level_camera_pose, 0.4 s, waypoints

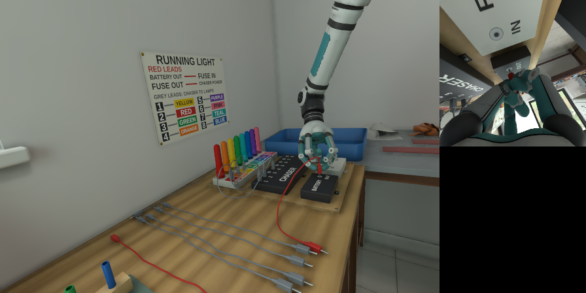R 271 256 601, -17 79 -59, -18 -61 -77, 19, tips 0 29 98, 11 0 142, 11 -8 118, 0 -11 116, -11 0 143. Base. Camera 319, -3 24 97, 99 13 0
R568564400483579441482439423019t500500500i500500500m500500500r500500500l500500500 B500500500

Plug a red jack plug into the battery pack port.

R568566400483579441482439423020t500499502i488500492m495499499r509498488l513500492
